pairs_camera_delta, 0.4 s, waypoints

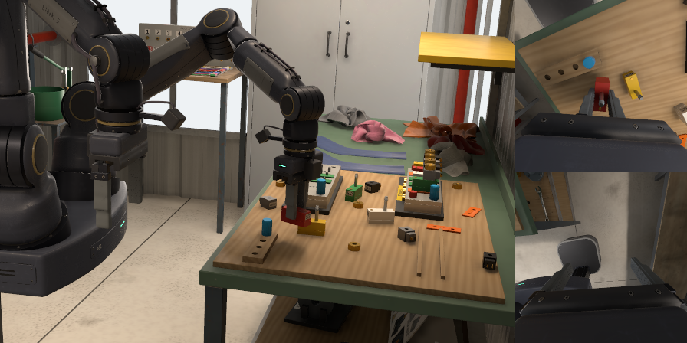R -207 53 1104, -4 96 27, -22 26 -94, 110. L 79 81 1502, -4 96 27, 61 -19 77, 23. Base. Camera 562, 4 -96 -27

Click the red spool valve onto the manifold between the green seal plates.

R: position x=+0 y=+0 z=+0 | L: position x=+16 y=-55 z=+52 rotation rx=+1.5 ry=-34.6 rz=-9.6 grip=-23
